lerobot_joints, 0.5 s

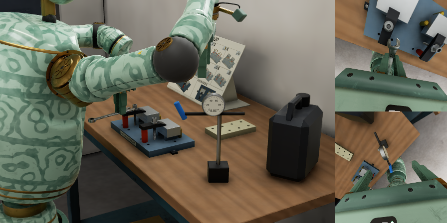R joints 148 67 -99 112 -120 147 -152, 397 -334 333, -1 0 -100, -61 -79 0, 110. L joints 95 25 -84 132 126 -119 -23, 343 62 100, 0 0 -100, 18 -98 0, 15. Torso joints 224. Base. Camera -329 -1454 716, 45 82 -35, 87 -49 -1
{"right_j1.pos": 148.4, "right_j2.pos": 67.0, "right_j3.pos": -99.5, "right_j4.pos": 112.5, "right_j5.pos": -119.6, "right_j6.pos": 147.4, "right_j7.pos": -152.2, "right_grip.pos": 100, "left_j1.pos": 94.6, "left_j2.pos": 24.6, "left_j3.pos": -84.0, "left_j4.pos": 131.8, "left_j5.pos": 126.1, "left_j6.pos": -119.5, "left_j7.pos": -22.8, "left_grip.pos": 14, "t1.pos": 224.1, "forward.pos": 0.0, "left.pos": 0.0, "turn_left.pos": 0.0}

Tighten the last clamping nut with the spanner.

{"right_j1.pos": 148.4, "right_j2.pos": 67.0, "right_j3.pos": -99.5, "right_j4.pos": 112.5, "right_j5.pos": -119.6, "right_j6.pos": 147.4, "right_j7.pos": -152.2, "right_grip.pos": 100, "left_j1.pos": 95.2, "left_j2.pos": 26.3, "left_j3.pos": -85.3, "left_j4.pos": 131.4, "left_j5.pos": 124.8, "left_j6.pos": -117.9, "left_j7.pos": -17.7, "left_grip.pos": 0, "t1.pos": 224.1, "forward.pos": -0.1, "left.pos": -0.1, "turn_left.pos": 0.0}
